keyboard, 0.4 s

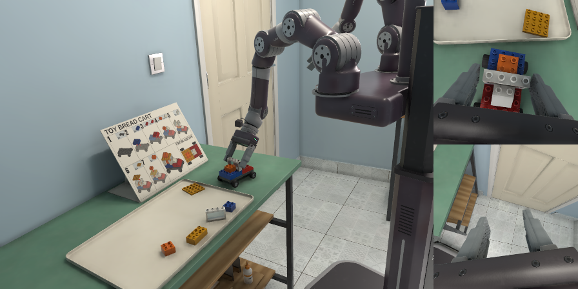R 407 234 1566, -55 73 40, 24 -33 91, 52. L 25 531 1213, -49 77 -42, -66 -1 75, 77. Base. Camera 611, -3 35 94, 100 9 0

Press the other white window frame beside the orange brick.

R> a86 f39 s11 k4 q8 j1 x52 L> a4 r39 s1 e1 l1
